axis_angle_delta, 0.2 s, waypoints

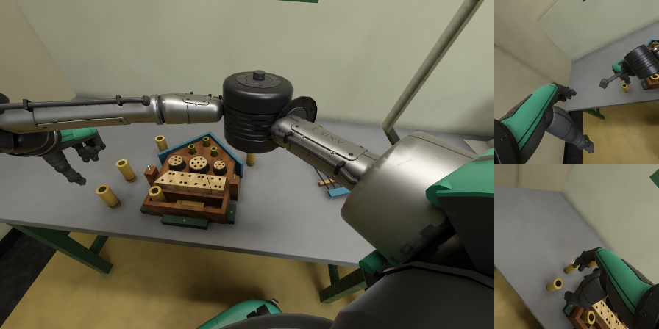R 529 131 160, 0 0 -100, 97 -25 0, 52, tips 15 13 124, 24 80 126, 6 80 126, -10 40 65, -21 39 60. L 410 331 396, 0 0 -100, -99 16 0, 96, tips 15 12 123, 21 -106 124, 4 -106 125, -13 -107 122, -28 -104 102. Base. Head -28 43. Camera 114 -39 504, 58 -34 -74, -46 -88 4

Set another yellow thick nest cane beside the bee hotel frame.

right position: 0.1 0.1 -1.4; gripper: 4.5; thumb: 0.0 0.6 0.0; index: -0.1 -0.3 0.0; middle: 0.0 -0.3 0.0; ring: 0.0 0.0 0.0; little: 0.0 0.0 -0.1
left position: 0.0 0.0 0.0
base: 0.0 0.0 0.0
